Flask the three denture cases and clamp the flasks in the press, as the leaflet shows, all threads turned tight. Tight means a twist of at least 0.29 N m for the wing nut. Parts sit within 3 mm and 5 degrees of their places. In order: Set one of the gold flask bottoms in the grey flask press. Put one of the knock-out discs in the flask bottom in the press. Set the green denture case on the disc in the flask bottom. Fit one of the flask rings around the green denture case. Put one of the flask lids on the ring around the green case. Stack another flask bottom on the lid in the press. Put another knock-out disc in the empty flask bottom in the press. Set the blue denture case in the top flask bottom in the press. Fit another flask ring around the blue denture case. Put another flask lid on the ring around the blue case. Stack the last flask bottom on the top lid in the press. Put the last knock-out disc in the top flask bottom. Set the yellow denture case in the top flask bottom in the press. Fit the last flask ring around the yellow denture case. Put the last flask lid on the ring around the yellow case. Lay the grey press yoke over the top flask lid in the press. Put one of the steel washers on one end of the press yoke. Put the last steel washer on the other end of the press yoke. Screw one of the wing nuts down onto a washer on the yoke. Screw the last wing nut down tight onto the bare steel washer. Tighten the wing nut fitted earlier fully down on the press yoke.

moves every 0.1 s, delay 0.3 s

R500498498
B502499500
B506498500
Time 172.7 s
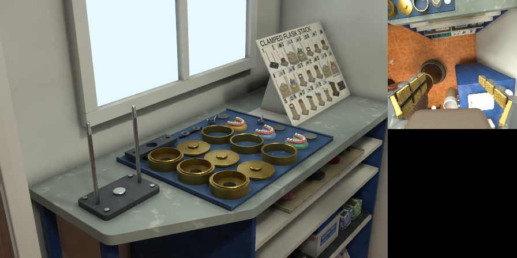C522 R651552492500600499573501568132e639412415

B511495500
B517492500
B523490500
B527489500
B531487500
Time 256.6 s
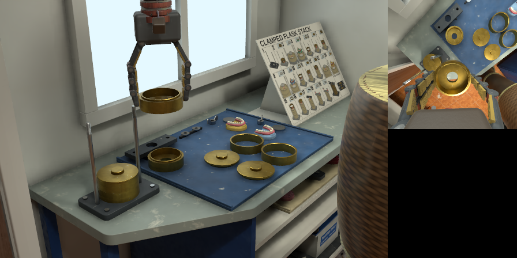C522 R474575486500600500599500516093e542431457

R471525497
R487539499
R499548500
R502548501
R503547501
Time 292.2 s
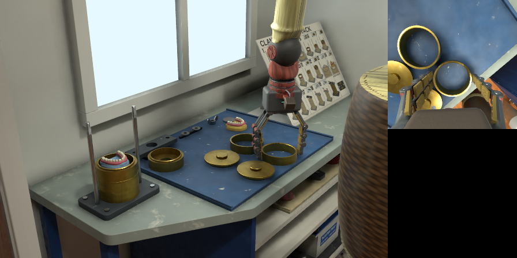C522 R553634529500600500600500510096e565463507

R500498499500500500490
R500498499500500500490
R500494499
R501487499
R500474499
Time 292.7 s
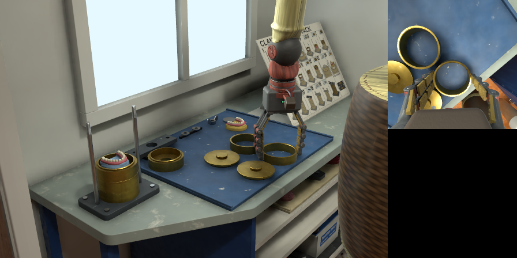C522 R553634529500600500600500510095e565463507

R499461498
R491455495
R480456489
R469462484
R460469481
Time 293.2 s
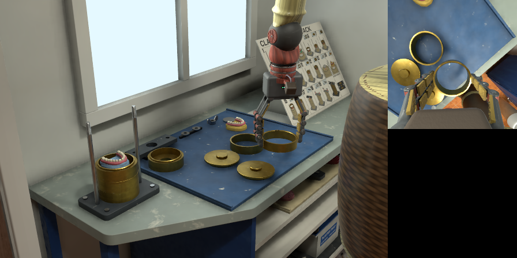C522 R552620528500600500600500510095e568450500

R457475478
R457476478500500501500
R457475479
R458474479
R458475479499500501500
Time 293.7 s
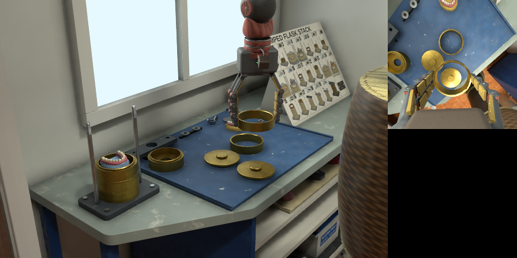C522 R531604519501600501600499509095e560439486

R457475479
R457475479
R457475479
R457475479
R458475479
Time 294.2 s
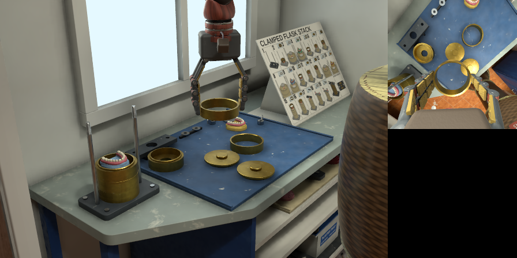C522 R507592509501600501600499509095e552433473

R458475480
R458475480
R457476479
R457480478
R456486478
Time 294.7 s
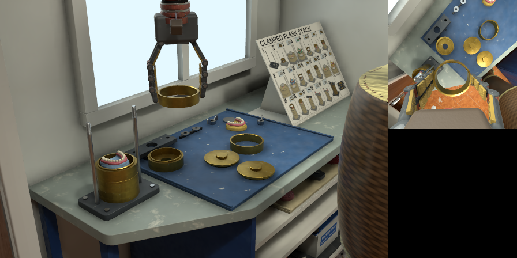C522 R483579498501600501600499509095e546431464

R455491478
R459502480
R465516483
R477531488
R490542495
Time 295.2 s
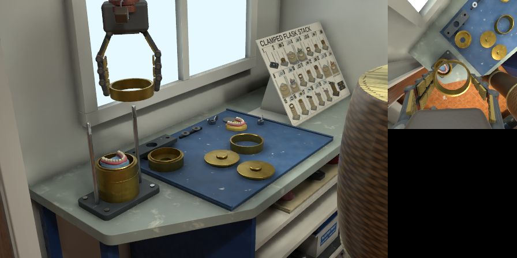C522 R458574488501600501600499509095e534437458

R500548500
R504547501
R503539501
R503527500
R502514500
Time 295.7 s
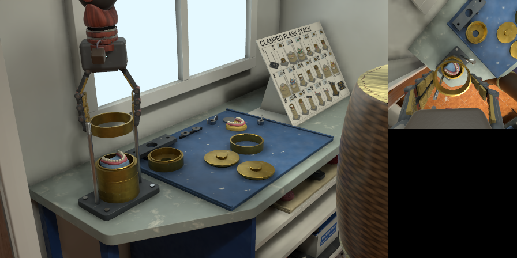C522 R451597485501600500600499510095e523453460

hold
hold
hold
hold
hold
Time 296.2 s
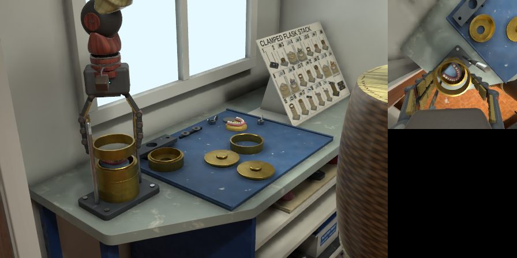C522 R451606484500600500600500510095e520458461

R502498500
R503498501
hold
hold
hold
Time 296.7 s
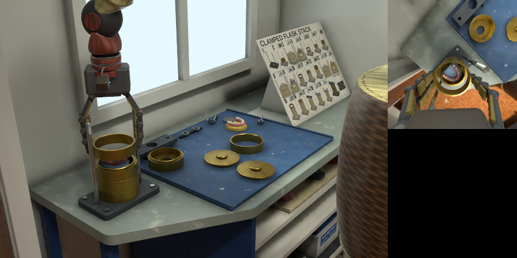C522 R452606485500600500600500509095e520458461

R501503500
R501509499
R501512499
R501509500
R502506500
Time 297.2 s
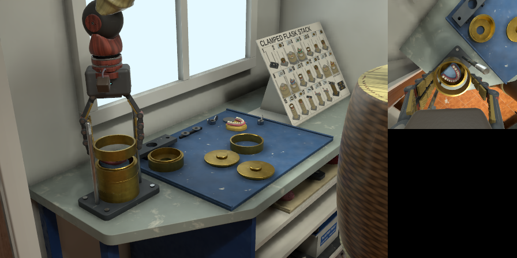C522 R452608485500600500600500509095e519460461

R502504500
hold
hold
R501499500499500501510
hold
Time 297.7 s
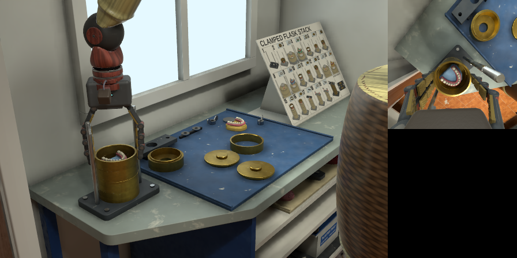C522 R452613485500600500600500509095e518463462

hold
hold
hold
hold
R503496500
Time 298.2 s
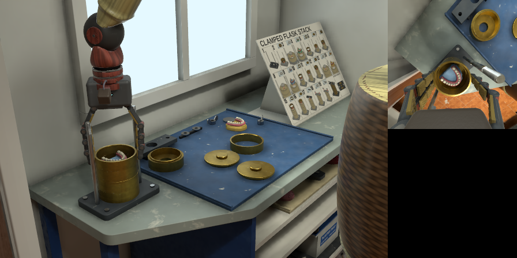C522 R451613485500600500600500509099e518463462

R502488500
R502477500
R501463500
R503453500500500500460
R505446501500500499460
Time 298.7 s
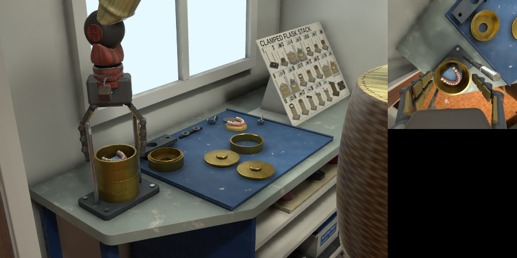C522 R451609485499600500600501509105e519460462

R509446504500500499460
R518452513
R530462521
R540478527500499499460
R544492531500498499460
